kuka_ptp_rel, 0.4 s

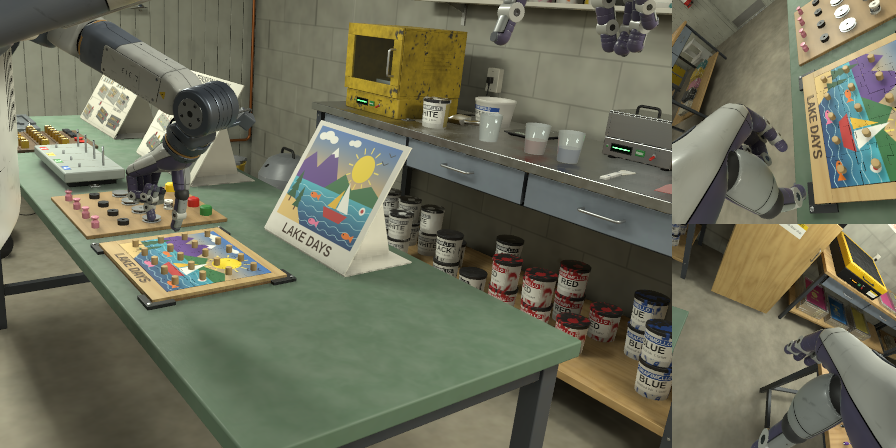R joints 110 18 -82 83 -106 91 -116, 607 -13 469, 0 0 -100, 100 0 0, 96, tips 15 -12 123, 21 106 124, 4 106 125, -13 107 122, -28 104 102. L joints 57 91 -83 128 -113 108 -11, 264 483 138, -2 2 -100, 63 -78 -3, 26, tips 15 -18 125, 15 -75 125, 6 -44 72, -10 -39 65, -21 -39 59. Torso joints 792. Camera 247 -568 478, 27 91 -31, 96 -26 7

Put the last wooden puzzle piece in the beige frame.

R: PTP_REL {A1 -0.01, A2 -0.07, A3 -0.02, A4 -0.09, A5 -0.01, A6 -0.01, A7 -0.02}
L: PTP_REL {A1 1.58, A2 1.63, A3 2.65, A4 4.53, A5 3.61, A6 3.86, A7 1.78}
L: GRIP(26.4)
L: SET_middle({middle_x 0.0, middle_y 0.3, middle_z 1.0})
L: SET_ring({ring_x 0.0, ring_y -1.0, ring_z 1.3})
